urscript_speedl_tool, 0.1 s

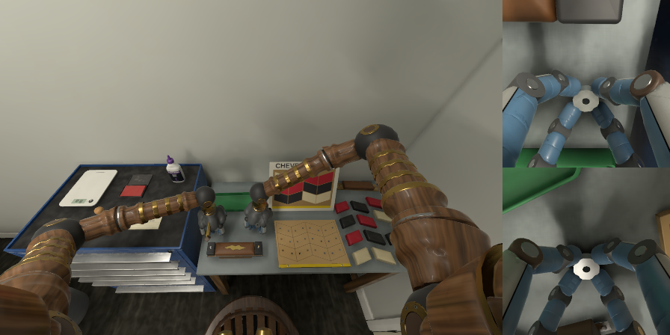R 34 867 406, 0 100 0, 40 0 -92, 23, tips 0 -21 178, 22 0 178, 0 21 178, -21 0 178. L -177 868 389, 1 100 0, -69 0 -72, 24, tips 0 22 178, 22 0 179, 0 -22 178, -21 0 178. Base. Camera 887, 0 73 68, 100 0 0

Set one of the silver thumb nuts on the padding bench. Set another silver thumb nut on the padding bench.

speedl(in_tool([0.000, 0.000, 0.000, 0.00, 0.00, 0.00]), a=5) # right
rq_move(224) # right
set_thumb([0.000, -0.012, -0.010]) # right
set_index([0.021, 0.000, 0.000]) # right
set_middle([-0.001, 0.022, 0.001]) # right
set_ring([-0.023, 0.000, 0.001]) # right
speedl(in_tool([0.000, 0.000, 0.000, 0.00, 0.00, 0.00]), a=5) # left
rq_move(222) # left
set_thumb([0.000, 0.000, 0.000]) # left
set_index([0.023, 0.000, 0.001]) # left
set_middle([0.000, -0.022, 0.001]) # left
set_ring([-0.022, 0.001, 0.001]) # left
set_base([0.000, 0.000, 0.00])
